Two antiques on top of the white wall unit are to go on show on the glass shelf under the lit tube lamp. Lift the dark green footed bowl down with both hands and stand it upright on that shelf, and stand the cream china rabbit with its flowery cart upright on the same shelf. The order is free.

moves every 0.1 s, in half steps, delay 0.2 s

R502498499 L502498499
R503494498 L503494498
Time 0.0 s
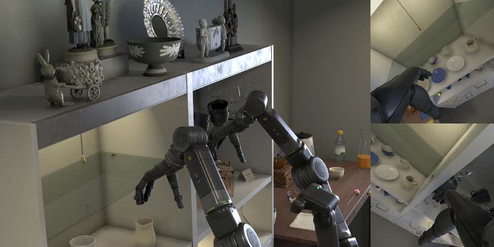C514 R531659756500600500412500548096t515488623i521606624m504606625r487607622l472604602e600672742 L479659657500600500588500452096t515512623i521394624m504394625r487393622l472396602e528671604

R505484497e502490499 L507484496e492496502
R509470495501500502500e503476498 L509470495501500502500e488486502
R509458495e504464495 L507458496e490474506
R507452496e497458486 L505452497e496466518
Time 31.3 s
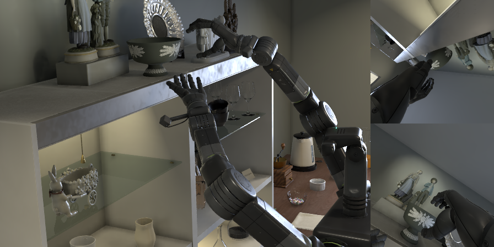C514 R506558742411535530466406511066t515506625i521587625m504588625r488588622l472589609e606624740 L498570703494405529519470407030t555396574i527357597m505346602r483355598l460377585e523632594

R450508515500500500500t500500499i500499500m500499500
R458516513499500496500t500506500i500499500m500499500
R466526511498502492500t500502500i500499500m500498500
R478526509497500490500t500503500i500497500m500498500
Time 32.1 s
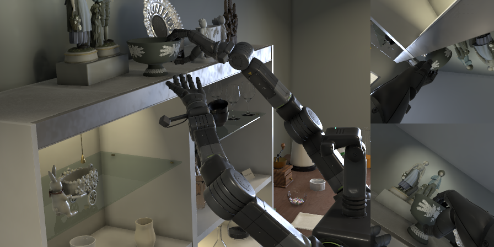C514 R489566747414542529460409514054t515513624i521582625m504582625r488583622l472585610e592627732 L497570703494405529519470407030t555396574i527357597m505346602r483355598l460377585e523632594

hold
Rl500499500
Rt500505500i500495500m500495500r500495500l500495500
Rl500494500
Ri500495500m500495500r500495500l500495500
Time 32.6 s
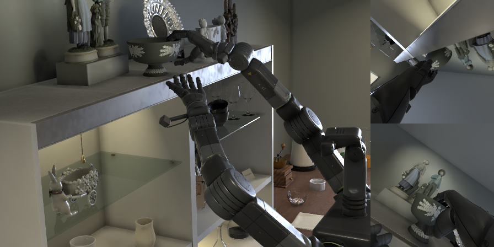C514 R489566747414542530460409514055t515512625i521582625m504582625r488583622l472586609e592627732 L497570703494405529519470407030t555396574i527357597m505346602r483355598l460377585e523632594

Rt500504500i500501500m500495500r500495500l500502500
Rt500504500i500501500m500495500r500495500
Rt500504500m500495500r500495500
Rt500504500m500495500r500495500
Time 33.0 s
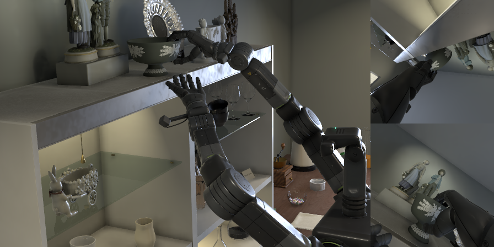C514 R489566747414542530460409514045t515517625i521578626m504576625r488577622l472581609e592627732 L497570703494405529519470407030t555396574i527357597m505346602r483355598l460377585e523632594

Rt500504500m500495500r500495500
Rt500504500m500495500r500495500
Rt500504500m500495500r500495500
Rt500504500m500495500r500495500
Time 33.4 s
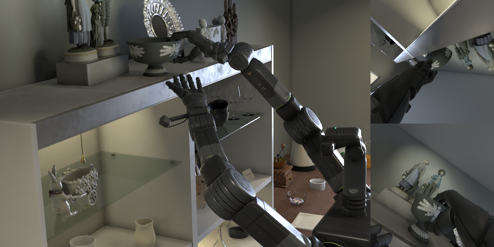C514 R489566747414542530460409514038t515522625i521579626m504570625r488571622l472584609e592627732 L497570703494405529519470407030t555396574i527357597m505346602r483355598l460377585e523632594

Rt500504500m500495500r500495500
Rt500504500m500495500r500499500
Rt499504500m500495500
Rt499504500m500495500
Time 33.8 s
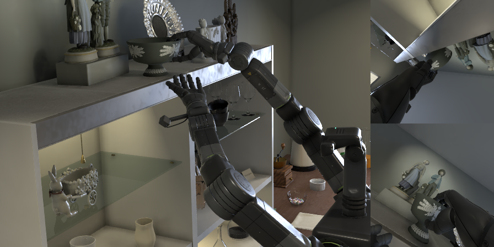C514 R489566747414542530460409514030t516526625i521579626m504564625r488565622l472584609e592627732 L497570703494405529519470407030t555396574i527357597m505346602r483355598l460377585e523632594

Rt500504500m500499500
Rt500505500
Rt500504500
Rt500504500
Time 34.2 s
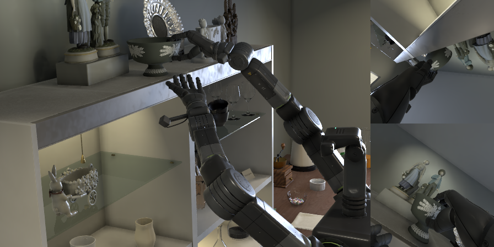C514 R489566747414542530460409514023t515531625i521579626m504560626r488566622l472584609e592627732 L497570703494405529519470407030t555396574i527357597m505346602r483355598l460377585e523632594

Rt500501499i500499500m500498499l500499500
Rt500505498i500496500m500497499r500498499
Rt501509496i500494499m500496498
Rt501510497l500498500
Rm500497499
hold
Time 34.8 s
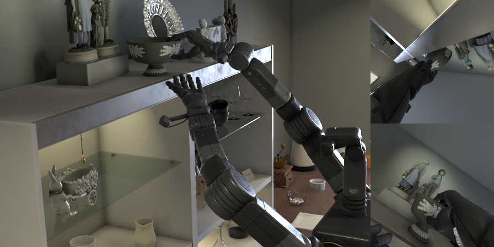C514 R489566747414543530460410514017t515536624i521577625m504559625r488565621l473583609e592627732 L497570703494405529519470407030t555396574i527357597m505346602r483355598l460377585e523632594

Rl500499500
Rl500499500
hold
hold
R508496498500500500500
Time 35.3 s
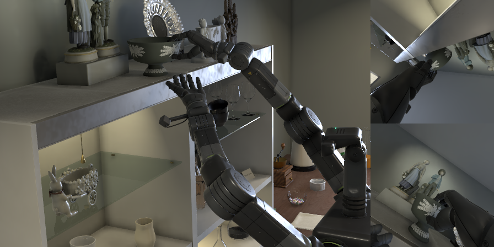C514 R489567747415543529459410514015t516536624i521576625m504558625r488564621l473581609e592627732 L497570703494405529519470407030t555396574i527357597m505346602r483355598l460377585e523632594

R517494495499500496500
R531492491498500492500
R546490486496500487500t499505498i500496500m500497499l500498500
R555490483495500485500t498502499m500496498
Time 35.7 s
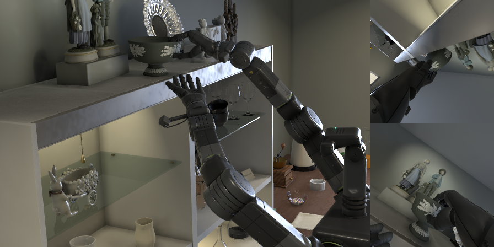C514 R491567746416545529457411515011t516541623i521575625m504558625r488564621l473581609e592626731 L497570703494405530519470407030t555396574i527357597m505346602r483355598l460377585e523632594

R559490480495502485500m500495498
R551492482495502485500t499502500l500498500
R540494486496500487500
R524496490497500490500l500498500
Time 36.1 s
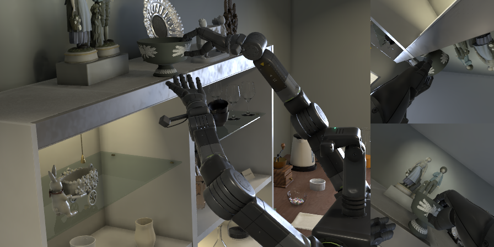C514 R501566743421555528448417518008t515542622i521572625m504558625r488564621l473579609e597623730 L498570703494405529519470407030t555396574i527357597m505346602r483355598l460377585e523632594

R511496496499500496500i500499500m501495498
Rl500498500
Ri500499500
Rt500503499i500499500m500495498
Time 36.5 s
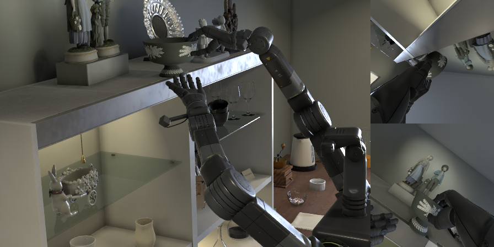C514 R505565742425560526443420520007t515542622i521571625m504557625r488564621l473577609e598621727 L497570703494405529519470407030t555396574i527357597m505346602r483355598l460377585e523632594

Rm500494498l500498500 L502496501
L497492511498498501500
L491488524496500499500
Rt499504499i500499500m500494497 L486484536496500499500
L482482543495500497500
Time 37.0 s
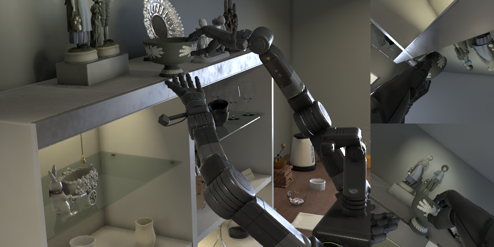C514 R505565742425560527443420519006t515542623i521570625m504557626r488564621l472575609e598621727 L496569704494405530520469407030t555396574i527357597m505346602r483355598l460377585e523632595

L485482546496500499500
Rm501493497 L486486544496500499500
L489490539
L495492531
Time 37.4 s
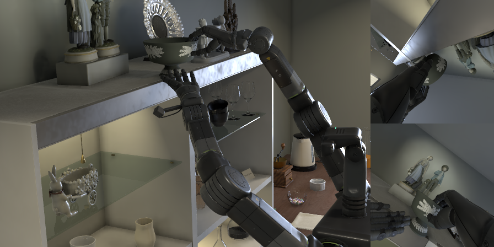C514 R505565742424560526443420519005t515542623i521569625m504556626r488564621l473575609e598621727 L492566714493406533519466408030t555396574i527357597m505346602r483355598l460377585e521634605

L501494516
hold
hold
R504498499 L504498499
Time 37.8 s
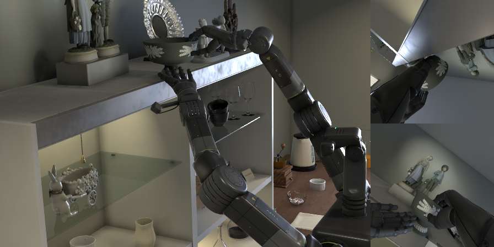C514 R505565742424560526443420519005t515542623i521569625m505556626r488564621l473575609e598621727 L491565719493406534519465408030t555396574i527357597m505346602r483355598l460377585e520636614

hold
Li499501502m499504505r501504504l501501502
Li498501502r502504504
Lm499504505r502504504l502502503
Li498503503m500504505r501504504l501503504
Li499504504r501504504
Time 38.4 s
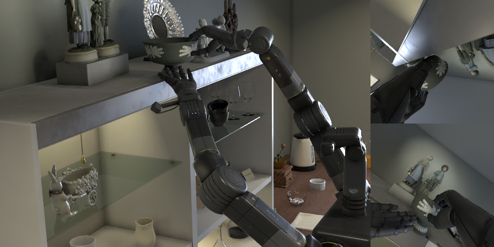C514 R505565742425560526443420519005t515542623i521569625m505556626r488564621l473575609e598621727 L491565719493406534519465408029t555396574i526357598m504349605r484358601l461377586e520636614

Lm500504504r500504504
Lm500505504r500505504l500502502
Li500502502r500505504
Lm500504504r500505504
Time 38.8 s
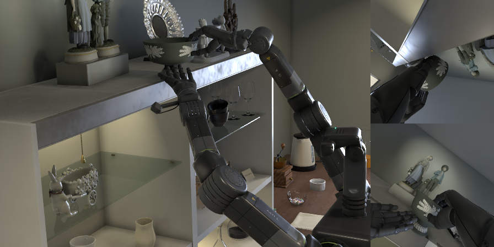C514 R505565742425560526443420519005t515542623i521569625m505556626r488564621l473575609e598621727 L491565719493406534519465408025t555396574i524361602m504351608r485363605l462380589e520636614

Lr501505504l501501501
Li500502502r501505503
Lr501505503
Lr501505503
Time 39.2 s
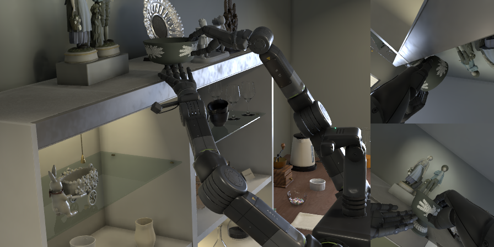C514 R505565742425560526443420519005t515542623i521569625m505556626r488564621l473575609e599621727 L491566719493406535519465408024t556396574i524363604m504352609r485368610l462382591e520636614

Rt500506498i500498500m500491496l501499500 Li500502502r501505503
Rt501516493i500492498m500489494r500498500l501498500
Rt502524489i500488497m500486493r500497499
Rl500498500 Li499502502r500503502
Ri500492498m502486492r500498500l499498500 Lm500503503
Rt502524488m503485492r500499500
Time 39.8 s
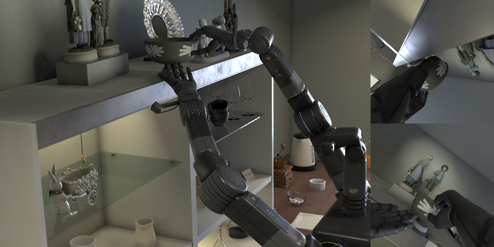C514 R505565742425560526443420520002t516543622i521565624m503556626r488562621l473574609e599621727 L491566719493407535519464408022t556396574i524366607m504354610r486372612l463382592e520636614

Ri500493498r500499500l500498500 Li500502502m500503502r500503502
Rt500524488r500498500l500498500 Li500503502m500503502r500504502
L506496498i500503503m500503502
R503492495 L505490496i500503502m500502502r500503502
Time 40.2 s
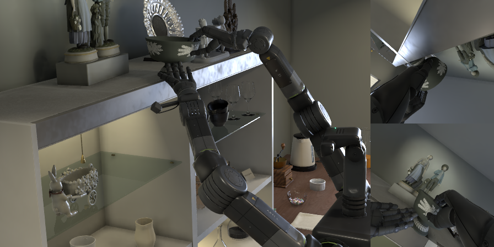C514 R505566742425561526443420520000t519544623i522563623m509555626r488560620l472572609e598621726 L491565719493406534519465408020t556396574i523367609m504356613r486373613l463382592e520636614

R505490494 L505486496m500503503r500503502
R506488494t498524488r500498500l500498500 L507486496i500502502
R508486493 L511486495i500502502m499504503
R512486492 L516486491
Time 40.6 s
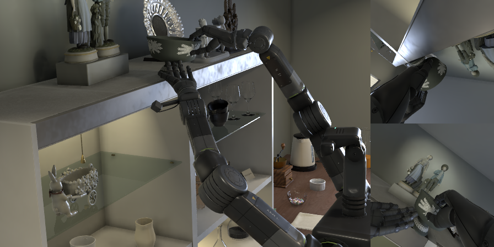C514 R505565742425561526443420520000t519544623i522563623m509554625r488559620l472570609e598620725 L491564719493406535519465408017t556396574i523372612m505358614r487375614l463382592e520636614

R518486490 L520486490i500503502
R521488487t496525487r500498500l500498500 L521488487i500505503m500501501r500502501
R520488490 L518492490m500501501
R511492495503500503500 Lr500503502
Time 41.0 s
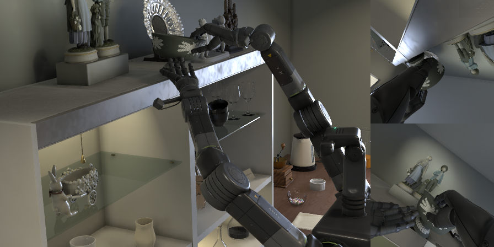C514 R507563741425561526443421520000t520543623i521563623m508553625r488557620l472569609e598619723 L493562718493406535519465408014t556396574i523374614m504360616r487376615l463382592e522634613

Rt495525487r500498500l501498500 Li500502501m500504503
Lm500504503
R501494498r500501500 L501498498i500502501m500504503
Li500502501
